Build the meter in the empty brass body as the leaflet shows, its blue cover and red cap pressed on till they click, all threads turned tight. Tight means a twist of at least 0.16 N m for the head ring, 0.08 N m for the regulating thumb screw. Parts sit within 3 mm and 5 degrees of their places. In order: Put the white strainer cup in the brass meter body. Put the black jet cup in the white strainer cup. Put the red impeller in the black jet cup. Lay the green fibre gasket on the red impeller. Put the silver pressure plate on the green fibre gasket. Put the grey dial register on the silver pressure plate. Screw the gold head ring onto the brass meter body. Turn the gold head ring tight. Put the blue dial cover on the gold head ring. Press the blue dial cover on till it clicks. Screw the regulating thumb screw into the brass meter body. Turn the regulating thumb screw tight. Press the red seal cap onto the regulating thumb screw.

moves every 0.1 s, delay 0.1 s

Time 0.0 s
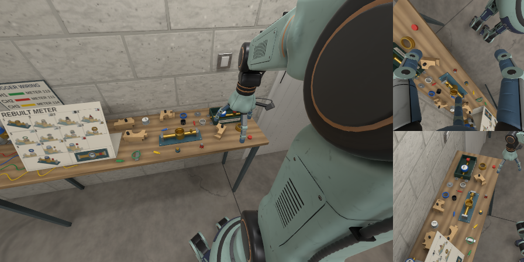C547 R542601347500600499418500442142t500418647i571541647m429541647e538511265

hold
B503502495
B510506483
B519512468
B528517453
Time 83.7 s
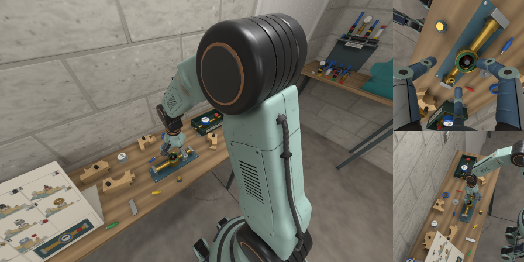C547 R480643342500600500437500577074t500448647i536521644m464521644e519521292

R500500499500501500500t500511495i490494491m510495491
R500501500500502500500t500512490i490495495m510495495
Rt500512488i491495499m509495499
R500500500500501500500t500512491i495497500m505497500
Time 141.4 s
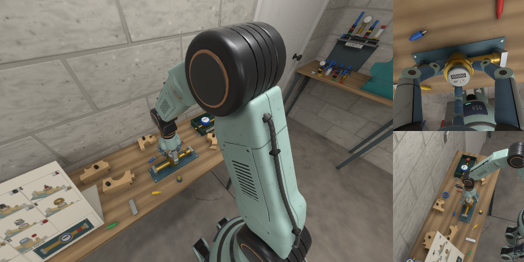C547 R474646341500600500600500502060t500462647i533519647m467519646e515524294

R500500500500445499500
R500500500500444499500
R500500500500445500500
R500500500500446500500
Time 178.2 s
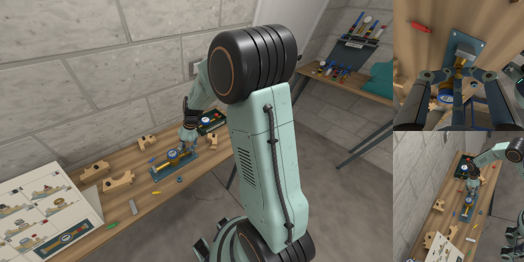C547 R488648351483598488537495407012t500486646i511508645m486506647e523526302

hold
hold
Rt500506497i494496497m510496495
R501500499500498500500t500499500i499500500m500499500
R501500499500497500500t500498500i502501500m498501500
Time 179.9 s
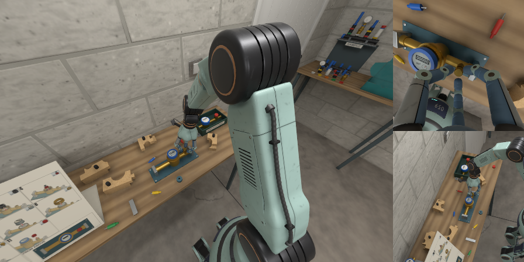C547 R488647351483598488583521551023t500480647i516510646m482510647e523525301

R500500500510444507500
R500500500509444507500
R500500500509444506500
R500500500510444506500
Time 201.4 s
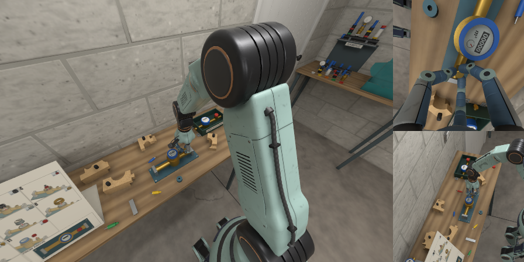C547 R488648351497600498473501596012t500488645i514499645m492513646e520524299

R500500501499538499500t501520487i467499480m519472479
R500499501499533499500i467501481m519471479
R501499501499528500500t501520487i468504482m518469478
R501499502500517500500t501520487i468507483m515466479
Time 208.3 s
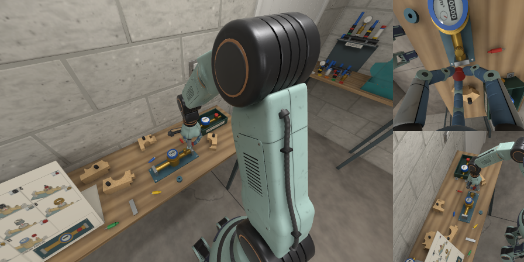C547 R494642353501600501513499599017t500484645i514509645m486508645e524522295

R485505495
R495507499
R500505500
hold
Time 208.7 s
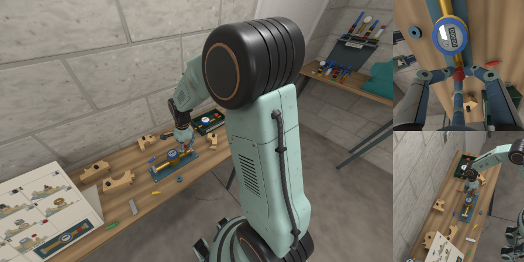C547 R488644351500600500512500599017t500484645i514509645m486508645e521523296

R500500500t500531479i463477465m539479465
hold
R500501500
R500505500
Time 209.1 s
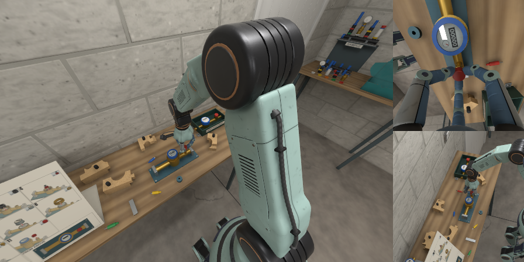C547 R488644351500600500512500599017t500484645i515509645m486509645e521523296

R500509500
R500510500
R500509500
hold
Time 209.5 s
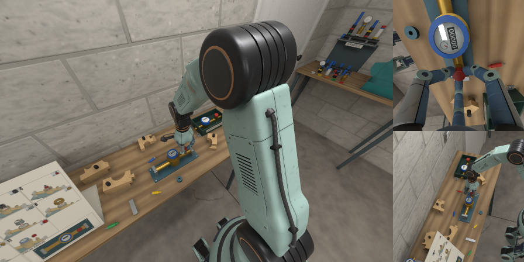C547 R488648351500600500512500599017t500484645i515509645m486509645e519524298

hold
R500501500
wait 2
R500503500
R500506500
R500510500
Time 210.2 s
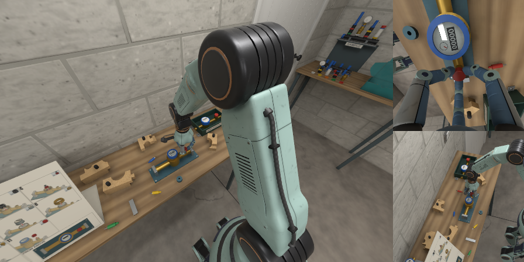C547 R488648351500600500512500599017t500484645i515509645m486509645e519524298

R500513500
R501514500t500531478m538477464
R501515500
hold
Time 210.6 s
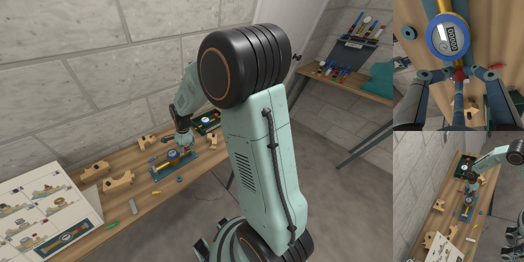C546 R488649352499600501512499599017t500484644i515508644m486509644e519525299

Rt500531479m537477466
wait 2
R500509500
R500504500
R500501500
R500497499
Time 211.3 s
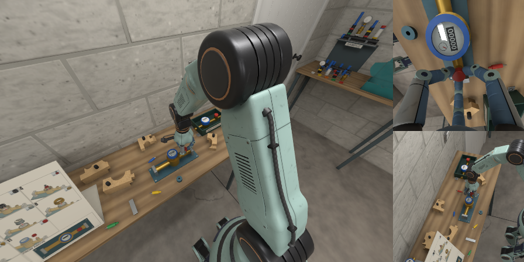C547 R488649351500600500512500599017t500484644i515508644m486509644e519525298

hold
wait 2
Rt500517491i478487486m522487486
R500500500t500499500i499500500m501500500
Rt500498500i501501500m499501500
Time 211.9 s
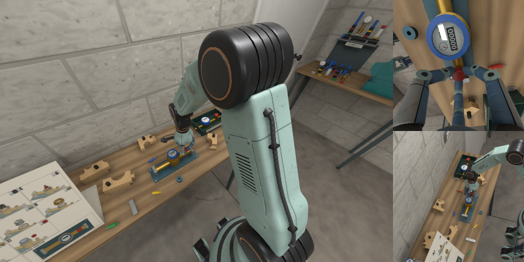C547 R488649351500600500512500599018t500483645i515509645m486509645e519524298

R500498499t500496500i503502500m497502500
R499491499t500490500i508504500m491505500
R497480498t500489501i510505500m489506500
R493467496i508504501m491504501
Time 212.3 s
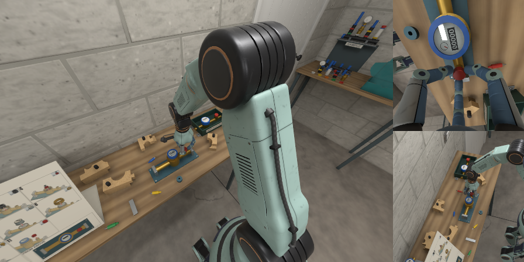C547 R488646351500600500512500599032t500476645i521512645m480512645e521523295

R489459494i504502501m496502501
R485458491t500499501
R484462491
R487472493
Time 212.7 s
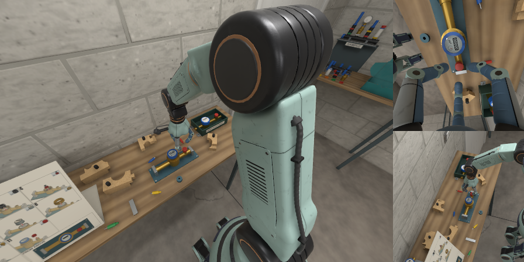C547 R483631348500600500512500599045t500470646i527515646m474515646e523519289

R492483496
R495492499
R499498500
hold
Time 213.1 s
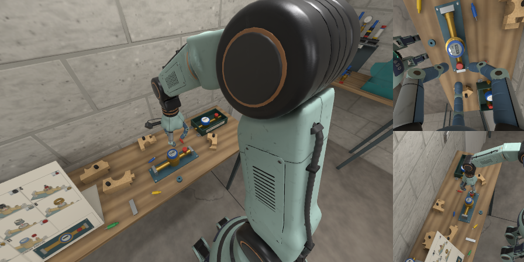C547 R479622346500600500512500599045t500470647i527515646m474515646e524517285

hold
hold
hold
hold
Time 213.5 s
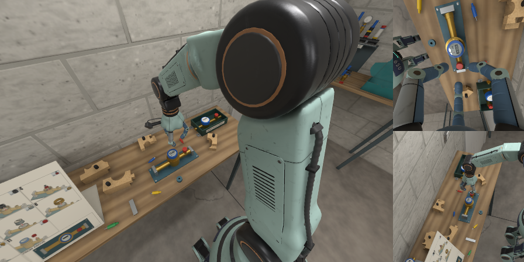C547 R479622346500600500512500599045t500470647i527515646m474515646e524517285

hold
hold
hold
hold
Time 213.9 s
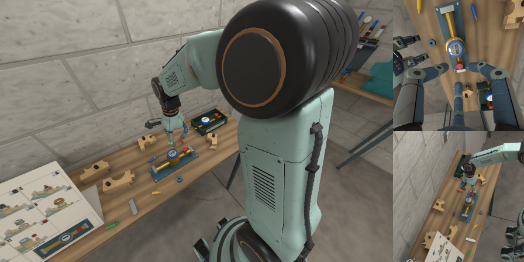C547 R479622346500600500512500599045t500470647i527515646m474515646e524517285

done
